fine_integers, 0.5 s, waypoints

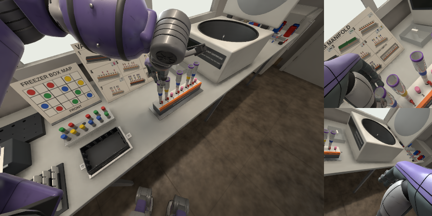R 358 -352 1114, 0 0 -100, 100 0 0, 96, tips 15 -12 123, 21 106 124, 4 106 125, -13 107 122. L 495 91 959, 2 -2 -100, -81 -58 -1, 19, tips 15 -31 124, 24 -66 125, 6 -65 125, -10 -43 56. Base. Head 12 54. Camera 174 15 1245, 57 12 -81, 21 -98 0
35784,-35184,111406,-22220,-22209,-1,9600,1494,-1207,12305,2111,10568,12423,395,10634,12531,-1254,10671,12162,49496,9110,95908,27874,-14364,401,1928,1483,-3088,12437,2376,-6558,12514,629,-6474,12504,-981,-4260,5595,0,0,0,2079,9483

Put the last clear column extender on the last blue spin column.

35799,-35183,111407,-22223,-22208,7,9600,1492,-1200,12307,2112,10562,12425,393,10631,12533,-1256,10666,12164,49503,9111,95826,27870,-14364,390,3191,1473,-2189,12467,2327,-7347,12529,630,-7219,12518,-980,-4183,5802,-2,-2,0,2108,9470
